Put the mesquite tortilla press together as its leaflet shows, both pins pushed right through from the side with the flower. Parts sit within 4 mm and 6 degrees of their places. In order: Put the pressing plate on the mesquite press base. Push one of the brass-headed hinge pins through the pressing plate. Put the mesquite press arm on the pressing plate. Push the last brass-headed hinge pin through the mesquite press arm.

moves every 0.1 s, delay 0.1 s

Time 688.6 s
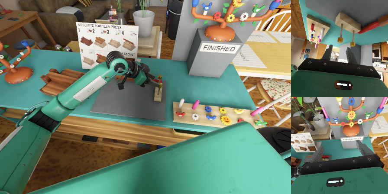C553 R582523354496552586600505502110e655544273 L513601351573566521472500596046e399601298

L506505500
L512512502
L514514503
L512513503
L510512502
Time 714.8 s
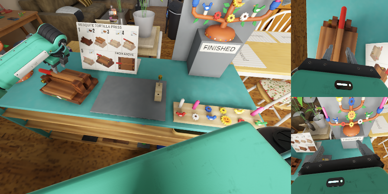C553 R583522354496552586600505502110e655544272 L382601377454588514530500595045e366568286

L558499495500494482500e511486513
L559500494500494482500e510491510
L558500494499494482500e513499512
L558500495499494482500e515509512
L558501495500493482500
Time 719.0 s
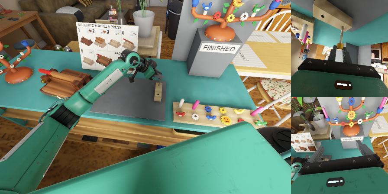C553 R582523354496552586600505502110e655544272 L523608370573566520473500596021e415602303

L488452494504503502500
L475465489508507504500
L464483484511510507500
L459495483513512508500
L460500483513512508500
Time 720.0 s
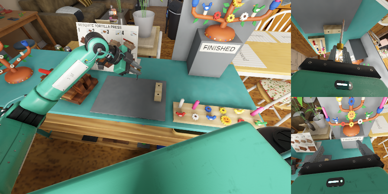C553 R582522354496552586600505502110e655544272 L491591358565572524507463592021e387592296

L460503483512512508500
L459503483512512509500
L459503483513512509500
L460504483513511508500
L460504483513511507500
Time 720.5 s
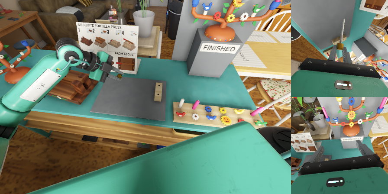C553 R583522354496552586600505502110e655544272 L469592349559576529534445576021e370590282

L459504483513512508500
L460505483513512508500
L460506484513512508500
L460506484513512508500
L460506483513511508500
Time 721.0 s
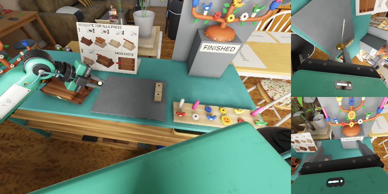C553 R583522354496552586600505502110e655544272 L448596341555576535557435551021e355589263

L460507483513511508500
L460507484513512509500
L460507484513512509500
L461508484513511508500
L461509483513511508500
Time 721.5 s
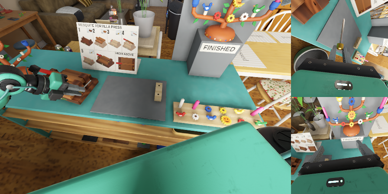C553 R583522354496552586600505502110e655544272 L426600333551575542575437520021e344585238

L461508483512512508500
L460508484513512508500
L460509484513512508500
L462509485513511508500
L468513490511510507500
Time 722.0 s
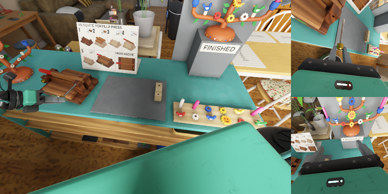C553 R583522354496552586600505502110e655544273 L404605324551571549584448488021e340575212

L476519496509508506500
L489523504505504504500
L499521509
L503512506
L501503501
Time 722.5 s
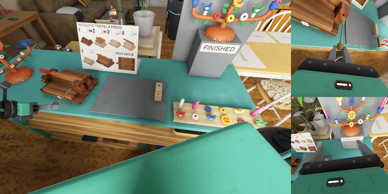C553 R583522354496552586600505502110e655544273 L394614324551569552586458472021e340573206

hold
hold
L500499499501501500500
hold
hold
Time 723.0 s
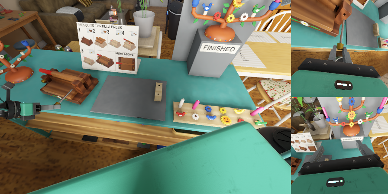C553 R583522354496552586600505502110e655544273 L394616325551569552586458472021e340574207

hold
L503499503
L504500508
L504500510499500500500
L504499509
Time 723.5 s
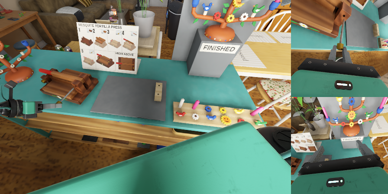C553 R583522354496551586600505502110e655544273 L395617326551569552586458471021e340576209

L504499509
L504499510
L504499512501499500500
L505499514
L505499515
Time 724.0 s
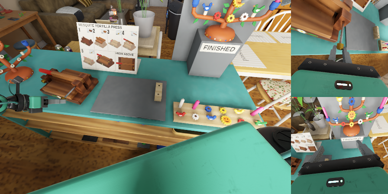C553 R583522354496552586600505502110e655544273 L398617333550569552586458472021e341581215

L506498516
L506498517
L506498517
L506499517e504507520
L506499517e504505520
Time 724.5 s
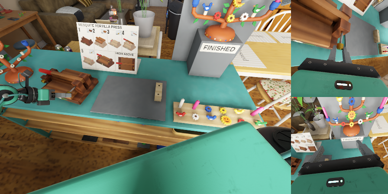C553 R583522354496552586600505502110e655544273 L401617343550569552586458472021e343587225

L506498516
L505498515
L504498512
L503498510
L502498506
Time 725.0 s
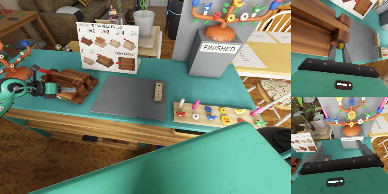C553 R583522354496552586600505502110e655544273 L403617351550569552586458472021e346590235

L502498504
hold
hold
hold
L500498499500500500510
L499498498500500500515
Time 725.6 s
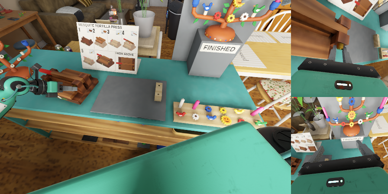C553 R583522354496552586600505502110e655544273 L404617353550569552586458472021e346591237

L499499497
L498499496
L496495487
L493488477500500500540
L492474472500500500540
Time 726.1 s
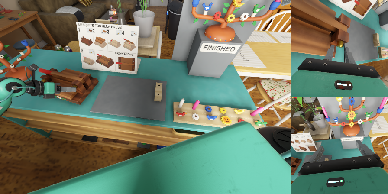C553 R583522354496552586600505502110e655544272 L403615349550569552586458472046e345590234

L492462473500500500523
L494455478
L495455483
L496462487
L498473490
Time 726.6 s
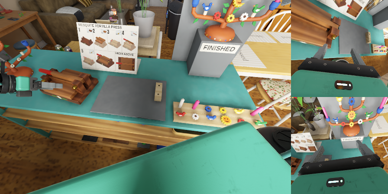C553 R583522354496552586600505502110e655544273 L399594338550569552587458472080e341579224

L499486494
L500495497
hold
hold
hold
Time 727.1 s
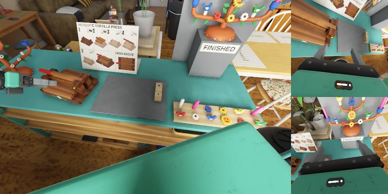C553 R583522354496552586600505502110e655544273 L398589336550569552587458472080e340576223

hold
L500499499
hold
hold
hold
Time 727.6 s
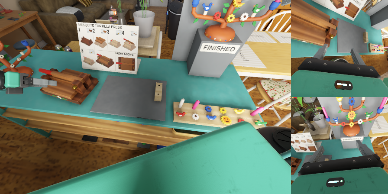C553 R583522354496552586600505502110e655544273 L398589336550569552586458472080e340576223

done
